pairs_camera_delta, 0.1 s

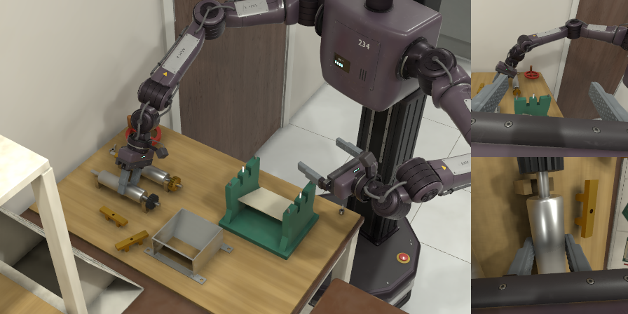R -307 89 1942, -28 92 27, -48 10 -87, 39. L 199 -4 1571, -62 -48 62, 78 -46 42, 110. Base. Camera 1432, 0 -74 -67

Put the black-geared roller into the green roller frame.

R: position x=+5 y=-33 z=-32 rotation rx=-0.3 ry=-0.3 rz=+0.3 grip=-39 | L: position x=+2 y=-1 z=+0 rotation rx=-0.1 ry=-0.1 rz=+0.1
